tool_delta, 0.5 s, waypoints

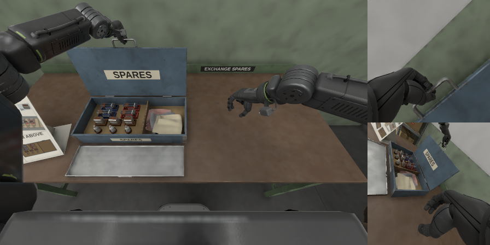R 193 393 324, 0 100 0, -64 0 76, 31, tips 13 17 104, 20 61 106, 5 61 105, -8 34 55, -18 33 50. L -266 297 645, 0 93 37, 0 37 -93, 0, tips 13 -36 105, 20 -44 105, 6 -42 105, -8 -33 55, -18 -33 50. Base. Head 0 55. Camera 657, 0 82 57, 100 0 0

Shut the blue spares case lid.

Rt500500500i500500500m500500500r500500500l501500499 L500499500t503472484i497512495m498512493r500500494l500499494 B500500500
